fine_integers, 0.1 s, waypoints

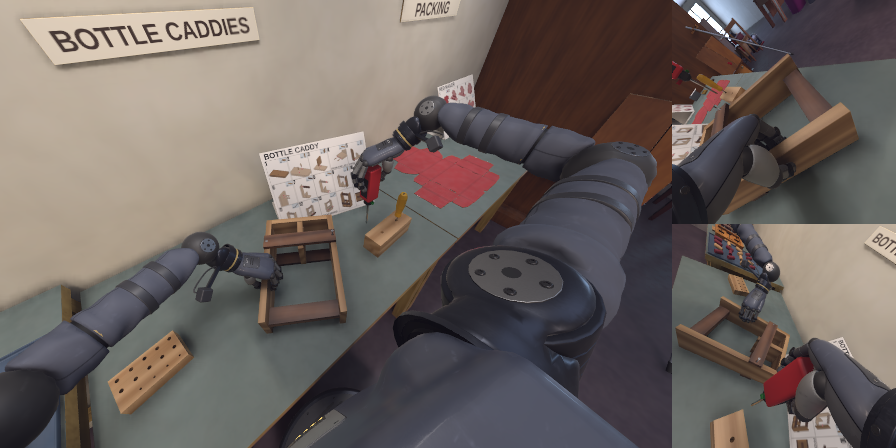R 432 -448 287, 1 10 -99, 60 79 9, 29, tips -12 25 119, 22 64 124, 7 74 126, -12 70 122, -27 68 109. L 477 -101 74, 4 -3 -100, 53 85 0, 13, tips 15 -32 124, 22 -59 126, 3 -60 125, -12 -61 121, -28 -60 109. Base. Head -40 47. Camera 111 -52 673, 52 -44 -73, -64 -76 0
43164,-44775,28684,-9921,-29570,-1541,2872,-1157,2520,11870,2158,6403,12394,703,7382,12560,-1223,7044,12239,-2742,6833,10938,47746,-10074,7439,8573,29705,-186,1319,1543,-3151,12438,2161,-5928,12577,339,-6012,12543,-1214,-6058,12143,-2785,-5986,10931,0,0,0,-7008,8201

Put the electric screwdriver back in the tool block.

41073,-48427,26956,-9917,-29547,-1487,1406,185,5418,11184,2065,5030,11914,582,6227,12197,-1133,6574,12139,-2735,6876,10936,47778,-10120,7491,8288,29803,-248,0,1665,-4951,11841,2019,-5067,12264,447,-5526,12373,-1242,-5931,12098,-2774,-5829,10935,1,0,-4,-6917,8202
